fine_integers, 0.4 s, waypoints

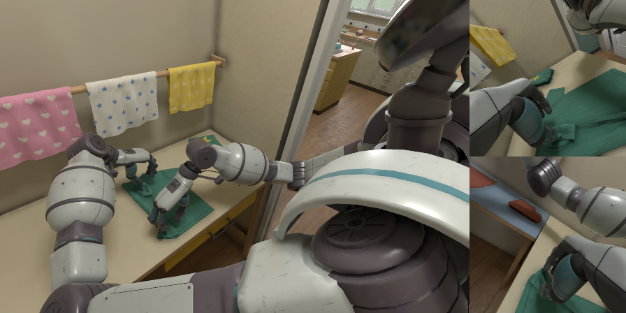R 529 143 861, 1 8 -100, 10 99 8, 30, tips 21 32 153, 30 83 154, 6 83 154. L 754 95 873, 1 -17 -98, -8 98 -17, 31, tips 21 -32 153, 30 -83 154, 6 -84 154. Base. Camera 116 413 1526, 46 -64 -61, -75 -65 12
52934,14269,86104,1504,31341,1239,3043,2135,3235,15304,2969,8325,15428,610,8312,15433,75383,9450,87262,-1239,31238,-2755,3079,2116,-3239,15309,3001,-8345,15443,594,-8370,15409,0,0,0

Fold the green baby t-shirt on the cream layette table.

53661,18809,84341,2744,31343,152,3036,2132,3250,15317,2942,8311,15406,613,8318,15429,75990,13111,85970,-1990,30579,-5922,3070,2111,-3250,15309,3004,-8339,15446,597,-8376,15405,2,1,0
